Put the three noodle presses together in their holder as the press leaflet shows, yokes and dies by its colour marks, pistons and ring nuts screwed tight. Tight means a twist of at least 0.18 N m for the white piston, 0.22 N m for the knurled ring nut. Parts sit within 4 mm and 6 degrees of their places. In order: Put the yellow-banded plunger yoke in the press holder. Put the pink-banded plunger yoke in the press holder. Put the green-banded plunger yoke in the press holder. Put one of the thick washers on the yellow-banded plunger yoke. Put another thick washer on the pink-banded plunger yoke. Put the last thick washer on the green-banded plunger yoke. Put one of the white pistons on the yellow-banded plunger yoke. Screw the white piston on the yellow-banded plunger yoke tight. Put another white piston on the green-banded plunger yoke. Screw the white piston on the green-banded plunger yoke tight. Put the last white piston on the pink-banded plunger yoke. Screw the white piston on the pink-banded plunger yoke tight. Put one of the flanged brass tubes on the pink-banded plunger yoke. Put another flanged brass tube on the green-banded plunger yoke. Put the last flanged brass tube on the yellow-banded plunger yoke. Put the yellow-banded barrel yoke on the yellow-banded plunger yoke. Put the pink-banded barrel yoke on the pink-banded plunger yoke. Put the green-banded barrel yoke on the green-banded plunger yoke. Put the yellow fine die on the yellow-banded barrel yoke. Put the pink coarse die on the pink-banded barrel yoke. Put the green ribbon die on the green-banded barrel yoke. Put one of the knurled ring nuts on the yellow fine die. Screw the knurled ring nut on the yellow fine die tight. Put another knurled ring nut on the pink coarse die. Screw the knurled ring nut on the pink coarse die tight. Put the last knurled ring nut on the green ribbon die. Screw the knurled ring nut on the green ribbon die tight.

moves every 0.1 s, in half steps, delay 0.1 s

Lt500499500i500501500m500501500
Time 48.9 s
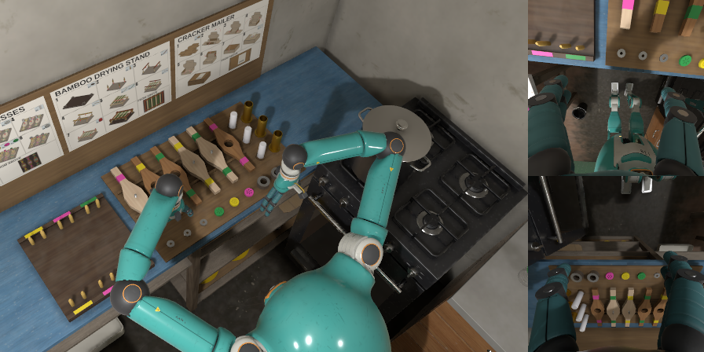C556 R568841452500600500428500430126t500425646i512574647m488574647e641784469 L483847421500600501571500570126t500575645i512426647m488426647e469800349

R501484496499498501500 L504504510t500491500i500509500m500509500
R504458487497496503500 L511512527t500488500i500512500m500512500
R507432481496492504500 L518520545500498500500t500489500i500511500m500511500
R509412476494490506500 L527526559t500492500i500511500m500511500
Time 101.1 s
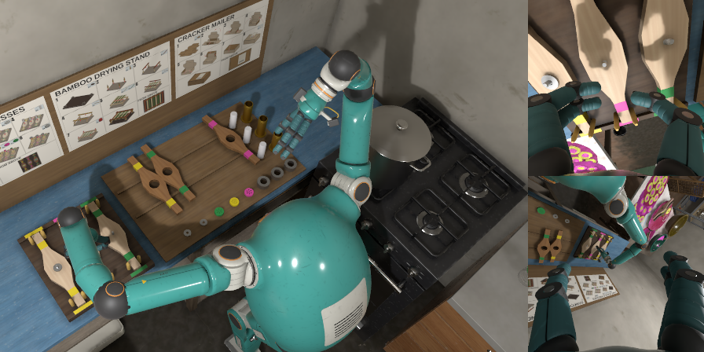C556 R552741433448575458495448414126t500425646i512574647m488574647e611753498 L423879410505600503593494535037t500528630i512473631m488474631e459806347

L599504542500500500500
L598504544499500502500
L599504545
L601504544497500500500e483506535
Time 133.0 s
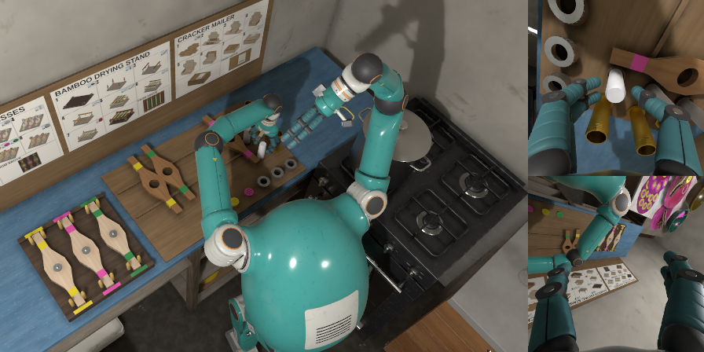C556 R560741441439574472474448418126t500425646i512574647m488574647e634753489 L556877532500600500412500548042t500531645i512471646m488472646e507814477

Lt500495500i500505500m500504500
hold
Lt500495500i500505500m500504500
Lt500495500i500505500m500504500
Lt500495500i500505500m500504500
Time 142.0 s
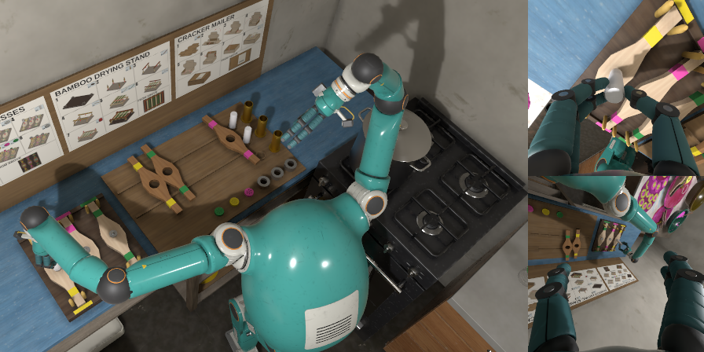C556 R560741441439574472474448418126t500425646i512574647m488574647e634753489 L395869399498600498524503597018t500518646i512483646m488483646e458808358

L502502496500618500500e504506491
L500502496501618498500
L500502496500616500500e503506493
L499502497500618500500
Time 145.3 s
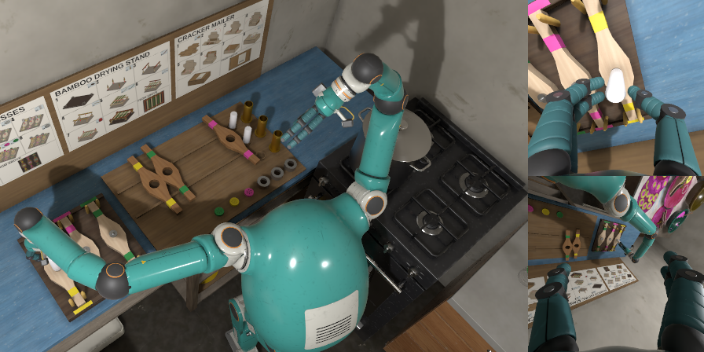C556 R560741441439575472474448418126t500425646i512574647m488574647e634753489 L395869398503600500410503457033t500525646i512476647m488476646e457806360

L501500498500382500500
L501500498500382500500
L501500498500384500500e505500493
L502500501500388500500
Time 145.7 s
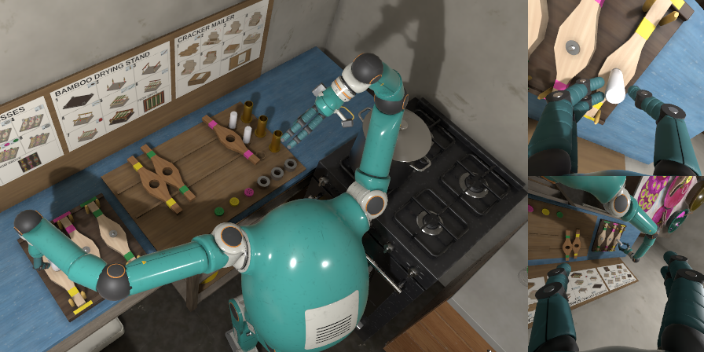C556 R560741441439574472474448418126t500425646i512574647m488574647e634753489 L395869398502600502477503403033t500525646i512476647m488476646e457805359

L500500500500400500500
L501500498500440500500
L501500498500478500500
hold
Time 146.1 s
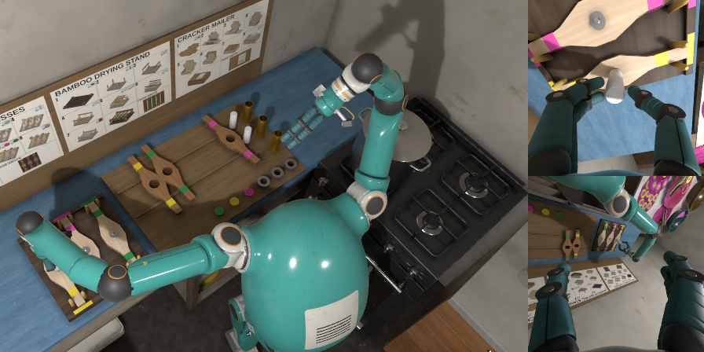C556 R560741441439575472474448418126t500425646i512574647m488574647e634753489 L395869398500600503535503406033t500525646i512476647m488476646e458805358

hold
Lt500495500i500505500m500504500
L502500501500502500500t500494500m500505500
Lt500494500i500505500
L500500500500502500500t500494500i500505500m500505500
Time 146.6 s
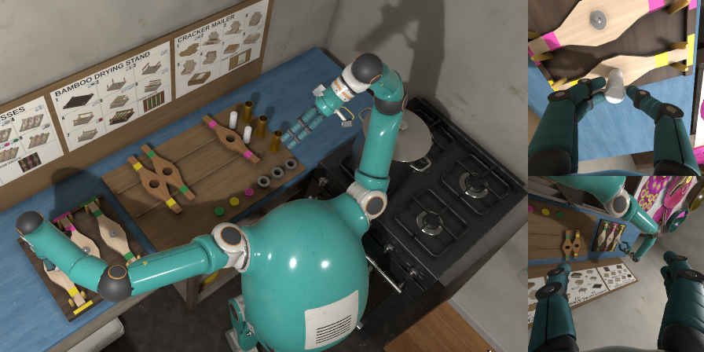C556 R560741441439575472474448418126t500425646i512574647m488574647e634753489 L395869398500600503535503406026t500522646i512479647m488479646e458805358

Lt500499499i500505500m500505500
L499502502500504500500t500497499i500501500m500501500
L499502502500518500500t500491497i500505498m500505498e498508499
L500502500500540500500t500484494i500509496m500509496
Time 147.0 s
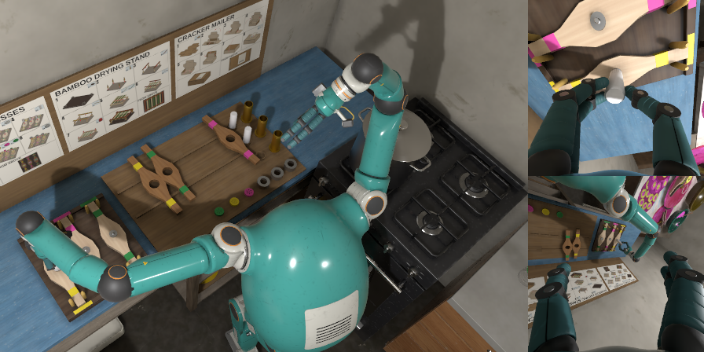C556 R560741441439574472474448418126t500425646i512574647m488574647e634753489 L395869398500600503533503406022t500520646i512482647m488482647e458805358

L498502499500572500500t500481492i500513495m500512495
L499502502500602500500
L499502502500614500500m500513496e496506505
L499502502500616500500
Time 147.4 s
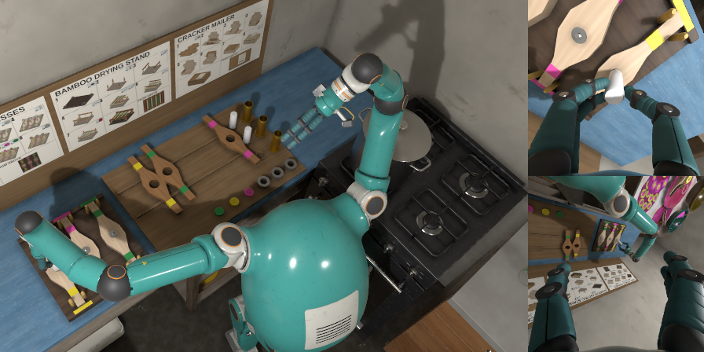C556 R560741441439575472474448418126t500425646i512574647m488574647e634753489 L395869398502600503482503402018t500518645i512483646m488482646e458805359

L499502502500618500500
L501502503500618500500e496504505
L501502503500618500500
L502502501501618498500
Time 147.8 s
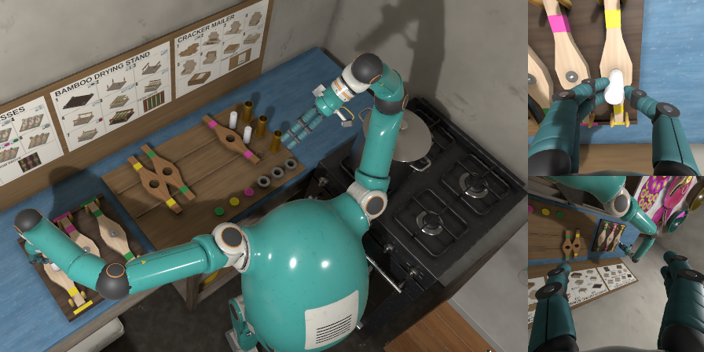C556 R560741441439574472474448418126t500425646i512574647m488574647e634753489 L395869398503600500412502453018t500518645i512483646m488482646e457806360

L502502501499620497500e499504502
L502502501500620500500
L504502500500616500500
L504502500500618500500e504506491
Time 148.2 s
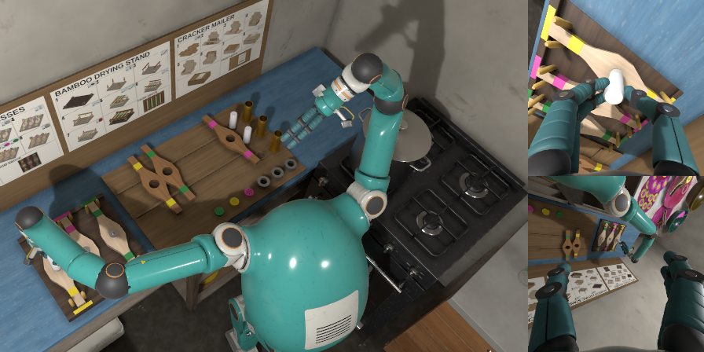C556 R560741441439575472474448418126t500425646i512574647m488574647e634753489 L395870399502600498408502539018t500518645i512483646m488482646e457807360

L503502497500618500500
L503502497500620500500
L504502495498618499500e504506491
L502502495499616497500
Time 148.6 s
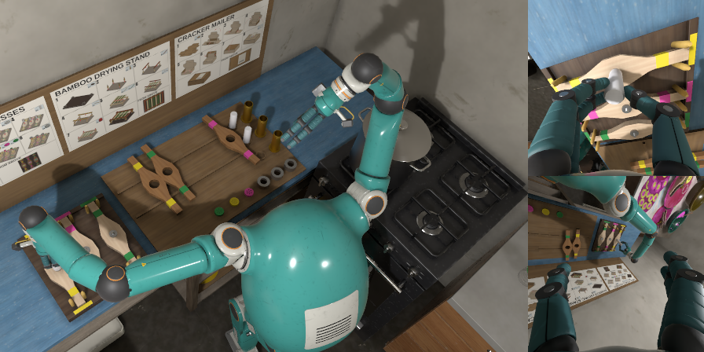C556 R560741441439575472474448418126t500425646i512574647m488574647e634753489 L395870399499600498474502597018t500518645i512483646m488482646e457807359

L502502495501618498500
L502502495500618500500e506508487
L502500495500618500500
L502502495500616500500
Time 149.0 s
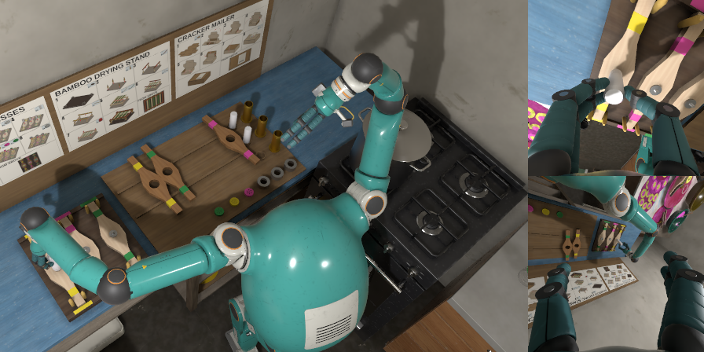C556 R560741441439575472474448418126t500425646i512574647m488574647e634753489 L395870399497600499559503581018t500518645i512483646m488482646e458809357

L500502496500616500500e503508493
L500500496501616498500
L500500496501610498500
L499502497500594500500e501504498
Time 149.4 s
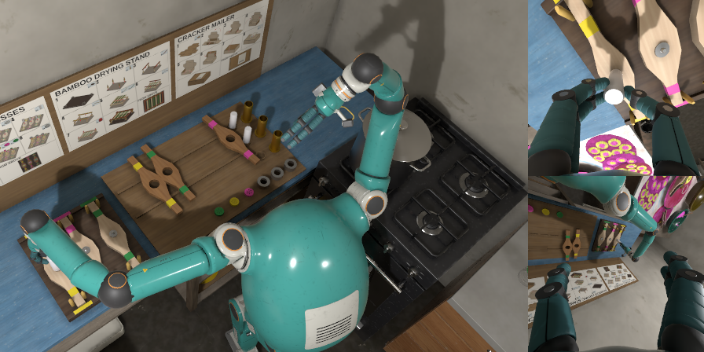C556 R560741441439574472474448418126t500425646i512574647m488574647e634753489 L396870398497600502600503505018t500518645i512483646m488482646e459810356

L498502499500558500500
L498500499500520500500
hold
hold
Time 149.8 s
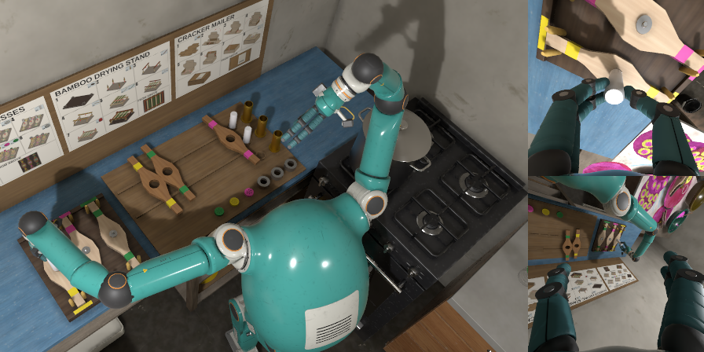C556 R560741441439574472474448418126t500425646i512574647m488574647e634753489 L395870398498600503592503460018t500518645i512483646m488482646e458810356

L500500500t500487495i500510496m500510496
L500498500500496500500t500496499i500503499m500503499
L500498500500482500500t500501500i500499500m500499500
L500498500500462500500t500502500i500498500m500498500
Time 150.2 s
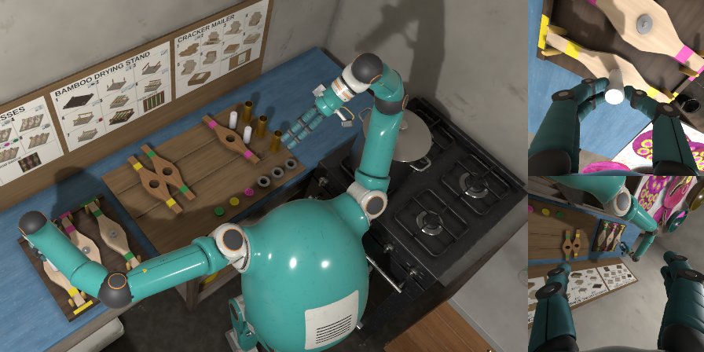C556 R560741441439575472474448418126t500425646i512574647m488574647e634753489 L395870398498600503593503463020t500519646i512482646m488481647e459810356

L502498501500428500500t500503500i500497500m500497500e500500500
L502500501500398500500t500504500i500496500m500496500
L500500500500386500500t500505500i500495500e499496502
L499500502498382499500t500503500
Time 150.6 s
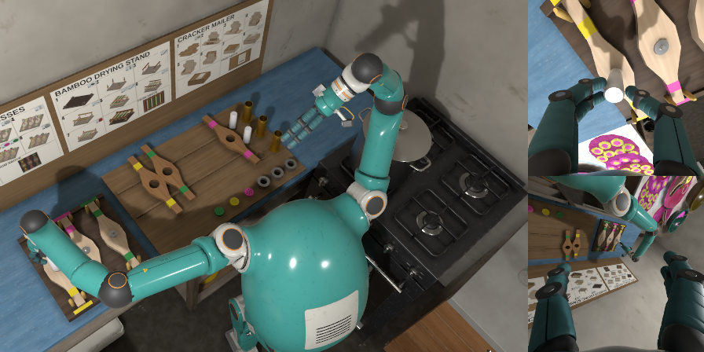C556 R560741441439575472474448418126t500425646i512574647m488574647e634753489 L396869398497600501597503523028t500523646i512479647m488477647e459809356

L499500502500382500500i500498500e495500507
L499500502499382502500
L500500500499380502500
L500500500500382500500e497496507
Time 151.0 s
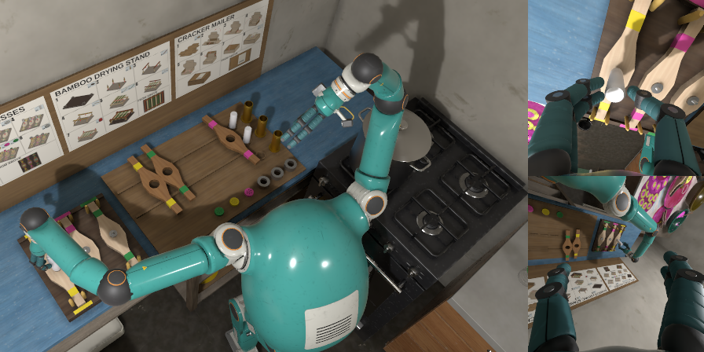C556 R560741441439575472474448418126t500425646i512574647m488574647e634753489 L395869398497600498542503591032t500525646i512476647m488476647e458809357

L499500502500384500500
L499500502500382500500
L499500502500382500500e498498505
L500500500500382500500
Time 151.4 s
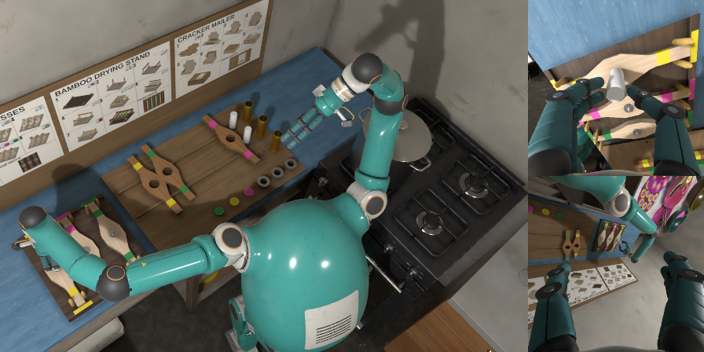C556 R560741441439575472474448418126t500425646i512574647m488574647e634753489 L395869398500600497456502590032t500525646i512476647m488476647e457807359

L498500499500382500500
L498502499497384501500e498500505
L500500500498384499500
L500500500500382500500
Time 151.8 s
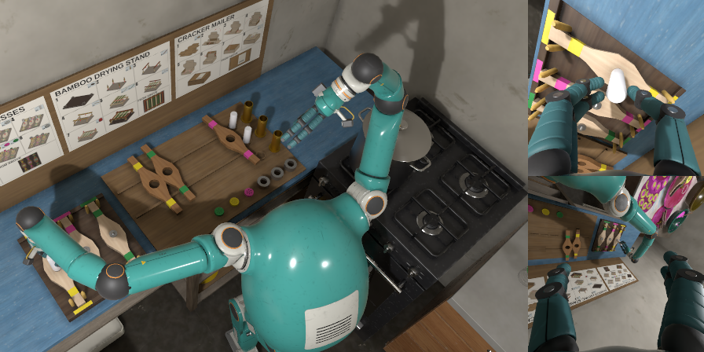C556 R560741441439574472474448418126t500425646i512574647m488574647e634753489 L395870398502600498402503522032t500525646i512476647m488476647e457807360

L498500499499382502500
L500500500500382500500e502500496
L501500498500384500500
L499500497500382500500
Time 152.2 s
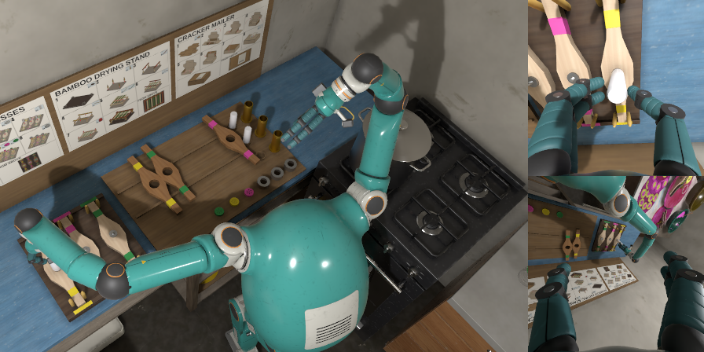C556 R560741441439575472474448418126t500425646i512574647m488574647e634753489 L395869398503600501422503437032t500525646i512476647m488476647e457806360

L501502498500382500500e503500493
L501500498500384500500
L500500500500390500500
L501500498498404499500e504500495
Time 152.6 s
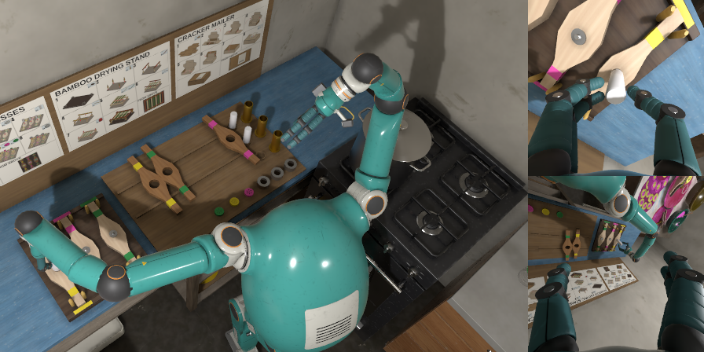C556 R560741441439575472474448418126t500425646i512574647m488574647e634753489 L395869398501600503500503400032t500525646i512476647m488476647e458806358

L501500498500442500500
L500500500500480500500
hold
L501500503500500500500
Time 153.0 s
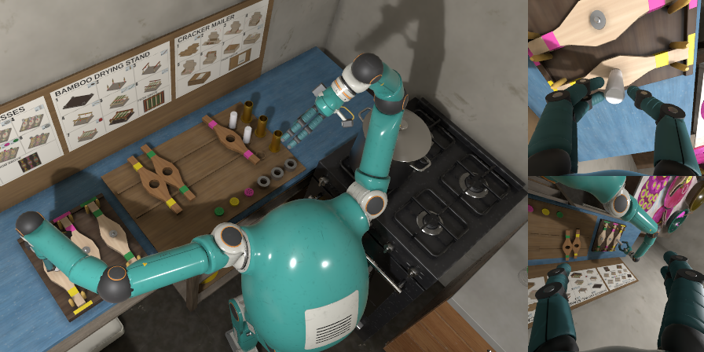C556 R560741441439574472474448418126t500425646i512574647m488574647e634753489 L395869398501600503535503406032t500525646i512476647m488476647e458805358

hold
L500500500
Lt500495500i500504500m500505500
Lt500494500i500505500
L500500500500502500500t500494500i500505500m500505500
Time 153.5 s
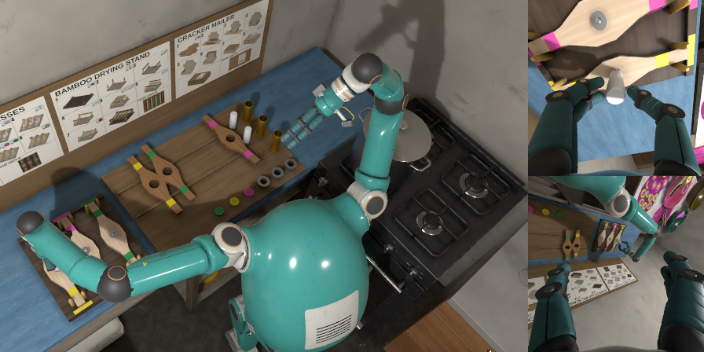C556 R560741441439575472474448418126t500425646i512574647m488574647e634753489 L395869398500600503535503406030t500524646i512477647m488477647e458805358

Lt500499500i500505500m500505500
Li500505500m500505500
L500500500500502500500i500505500m500501500
L500500500500504500500i500506499
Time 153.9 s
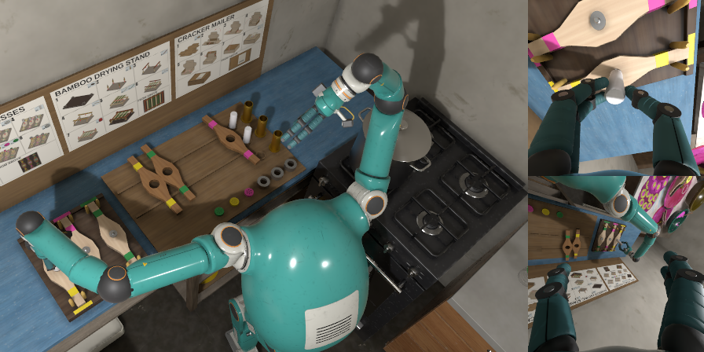C556 R560741441439575472474448418126t500425646i512574647m488574647e634753489 L395869398500600503534503406022t500521646i512482647m488482647e458805358

L500502500500518500500t500494498i500503499m500505498
L500502500500538500500t500487495i500507497m500510496
L498502499500572500500t500485494i500508496m500511496
L498502499500602500500t500486495e496506505
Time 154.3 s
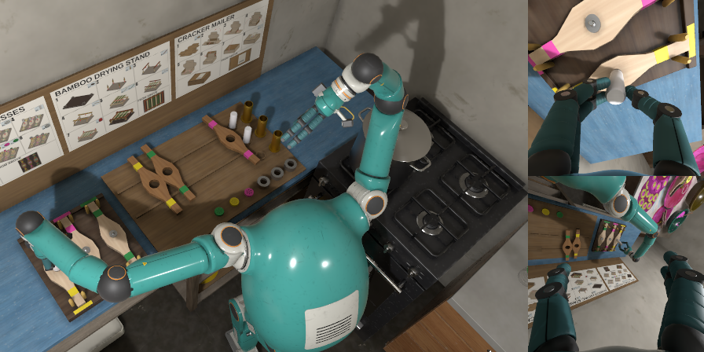C556 R560741441439575472474448418126t500425646i512574647m488574647e634753489 L395870398501600503520503402020t500520646i512484647m488483647e458805358

L499502502500616500500i500508497
L499502502500618500500t500485495i500510497m500512496
L501502503500618500500t500484494i500511496m500513496e496504505
L501502503501618498500t500482493i500512496m500514495
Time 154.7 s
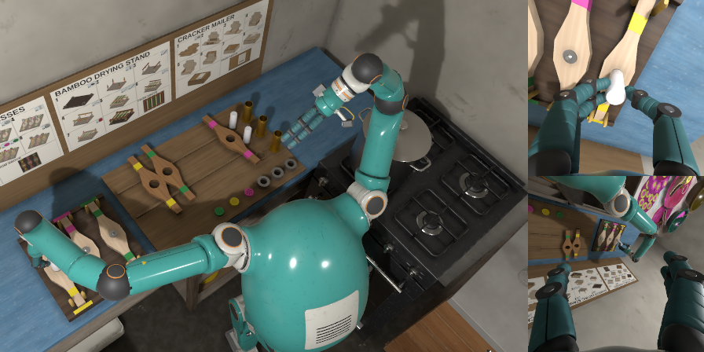C556 R560741441439574472474448418126t500425646i512574647m488574647e634753489 L395870398502600501441503419019t500519645i512485646m488483646e457806359

L501502503501618498500
L501502503500618500500e497504503
L501502503500618500500
L502502501500618500500
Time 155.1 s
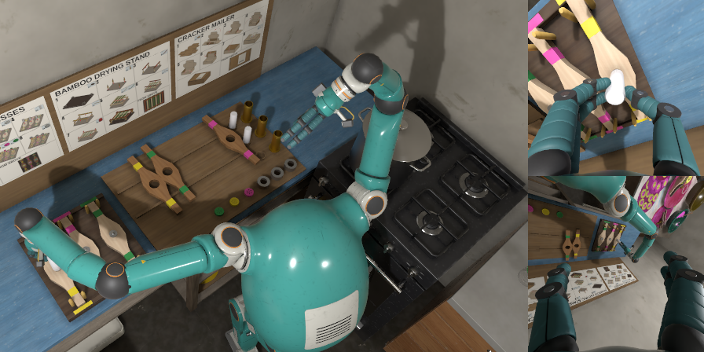C556 R560741441439574472474448418126t500425646i512574647m488574647e634753489 L395870398503600499400503495018t500519645i512485646m488483646e457806360

L502502501500618500500e502506495
L503502499500618500500
L503502499501618498500
L503502499499618497500e503506493
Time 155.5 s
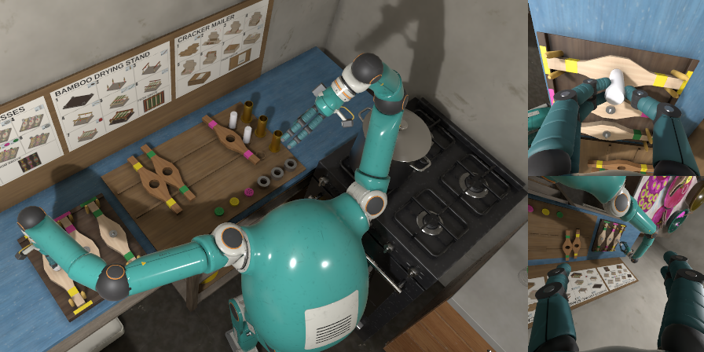C556 R560741441439575472474448418126t500425646i512574647m488574647e634753489 L395870398500600497435502576018t500519645i512485646m488483646e457807359

L503502497500618500500
L503502497500616500500
L502502496498616499500e503506493
L502502496500618500500
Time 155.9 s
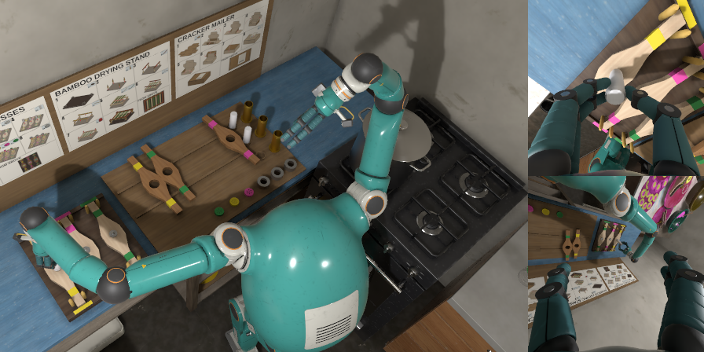C556 R560741441439575472474448418126t500425646i512574647m488574647e634753489 L395870399498600498518502598018t500519645i512485646m488483646e458808358

L502502495501618498500
L502502495501618498500e503508493
L502500496500618500500
L500500496500616500500e502508495
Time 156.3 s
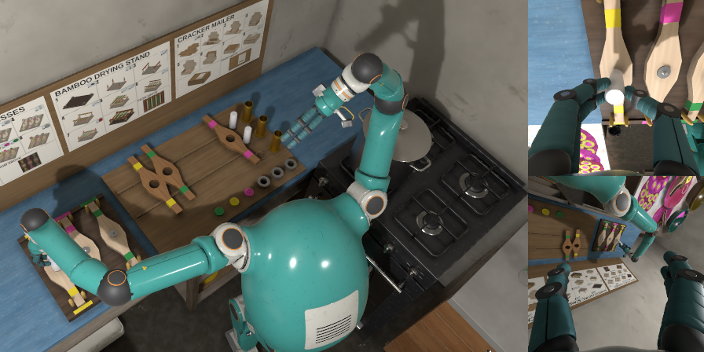C556 R560741441439574472474448418126t500425646i512574647m488574647e634753489 L395870399497600500588503547018t500519645i512485646m488483646e458809356

L500500496500610500500
L500500496500598500500
L499500497498558499500
L501500498498520499500
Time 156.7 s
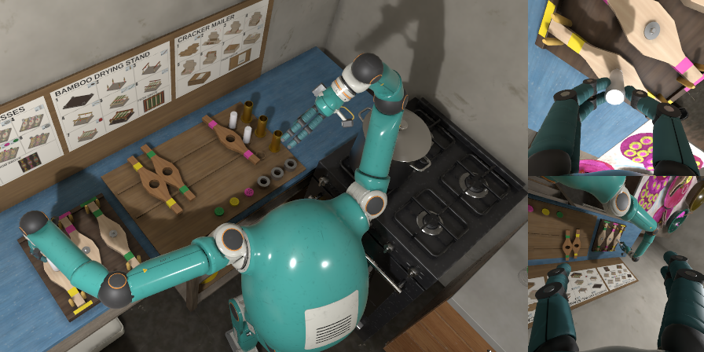C556 R560741441439574472474448418126t500425646i512574647m488574647e634753489 L395870398497600503595503468018t500519645i512485646m488483646e459810356

hold
hold
Lt500487495i500510496m500511496
L500498500500496500500t500496499i500503499m500504499
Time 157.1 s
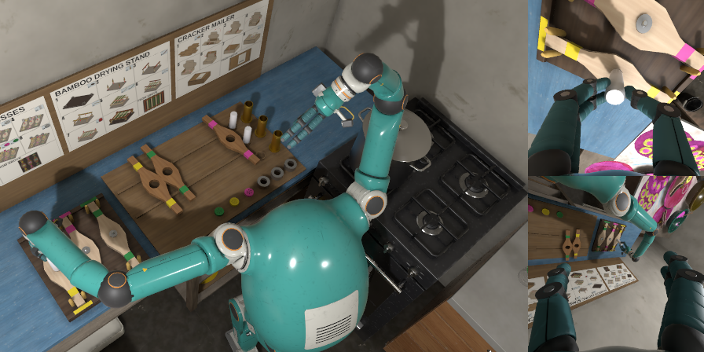C556 R560741441439575472474448418126t500425646i512574647m488574647e634753489 L395870398498600502591503459018t500519645i512485646m488483647e458810356

L500498500500482500500t500501500i500499500m500499500e498506499
L500498500500460500500t500502500i500498500m500498500
L500498500500426500500t500503500i500497500m500497500
L502500501500398500500t500504500i500496500m500497500e499498502
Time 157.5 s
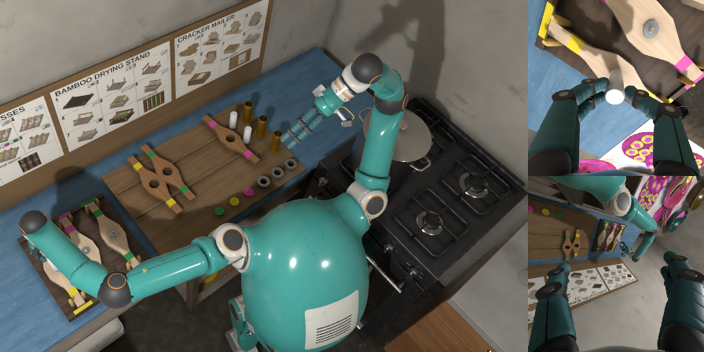C556 R560741441439575472474448418126t500425646i512574647m488574647e634753489 L395870398498600502598503481023t500521646i512482647m488480647e458810356

L502500501500386500500t500504500i500493500m500496500
L500500500500384500500t500502500
L500500500499382502500i500497500e498498504
L499500502499382502500
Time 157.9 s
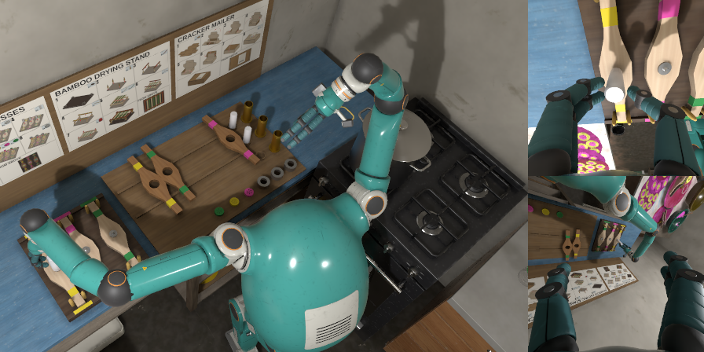C556 R560741441439574472474448418126t500425646i512574647m488574647e634753489 L395870398497600499578503562032t500525646i512476647m488476647e458809356

L499500502500382500500
L500500500500382500500e497496507
L500500500499382502500
L499500502499382502500
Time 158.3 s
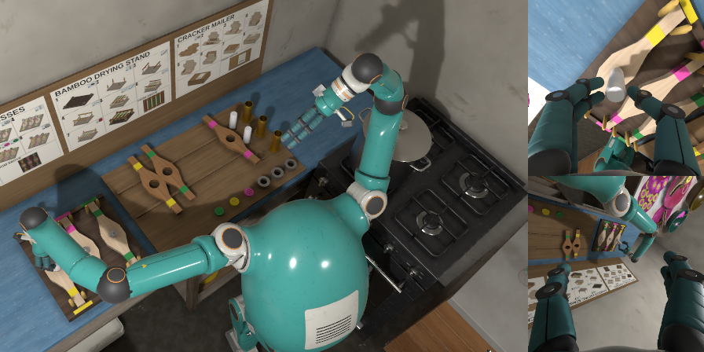C556 R560741441439574472474448418126t500425646i512574647m488574647e634753489 L395870398499600497500503600032t500525646i512475647m488476647e458808358

L499500502500382500500e497496507
L500500500500382500500
L498500499500382500500e498500504
L498500499500382500500
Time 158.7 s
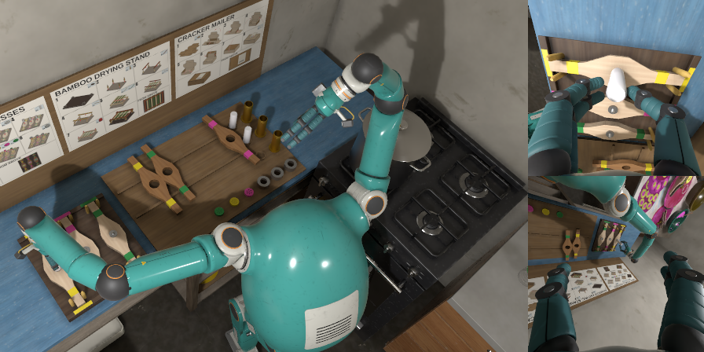C556 R560741441439575472474448418126t500425646i512574647m488574647e634753489 L395870398501600497422503563032t500525646i512475647m488476647e457807360

L500500500500382500500
L500500500499382502500e501500498
L500500500499382502500
L500502500500384500500
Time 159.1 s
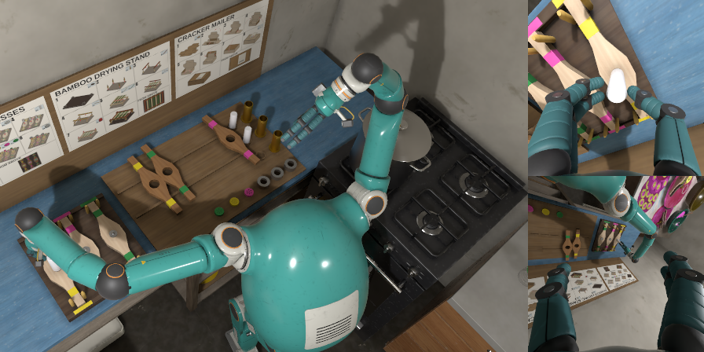C556 R560741441439575472474448418126t500425646i512574647m488574647e634753489 L395870398502600500403502477032t500525646i512475647m488476647e457807360

L500502500500384500500e501500498
L500500500500382500500
L501500498500382500500
L501500498500384500500e502498495
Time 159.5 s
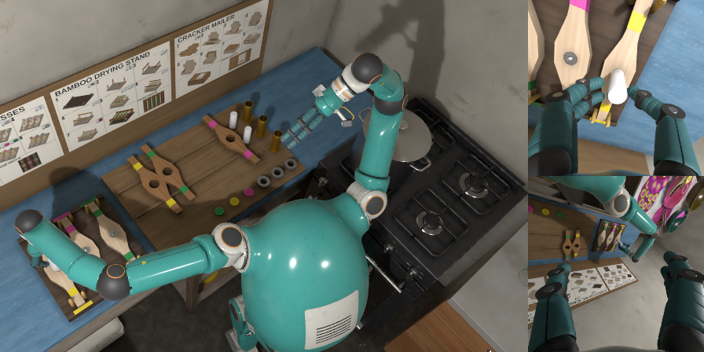C556 R560741441439574472474448418126t500425646i512574647m488574647e634753489 L395870398502600502457503410032t500525646i512475647m488476647e457806359

L501500498500390500500
L501500498500402500500
L500500500500440500500
L500500500500480500500
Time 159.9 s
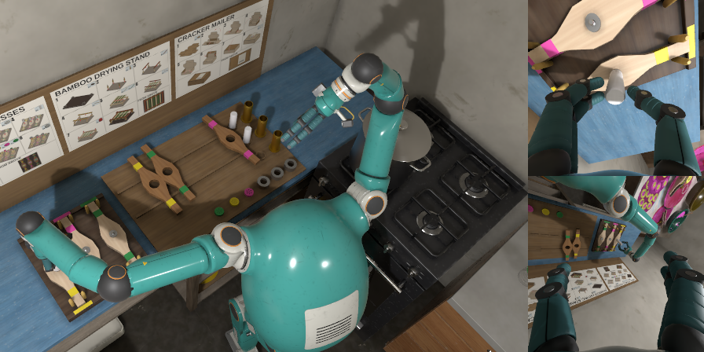C556 R560741441439575472474448418126t500425646i512574647m488574647e634753489 L395870398500600503531503405032t500525646i512475647m488476647e458805358

L500500500
hold
Lt500495500i500505500m500505500
Lt500494500m500506500
L500500500500502500500t500494500i500505500m500506500
